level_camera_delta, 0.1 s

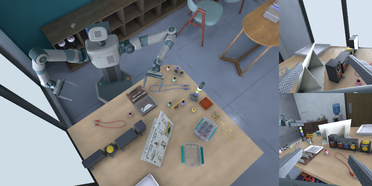R -605 1477 665, 93 21 -29, -34 33 -88, 128. L 76 1445 673, -27 21 -94, -96 7 29, 128. Base. Camera 1786, -2 91 41, 100 2 0

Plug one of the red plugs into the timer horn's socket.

R499500501500500500500 L499499501500500500500 B501503494
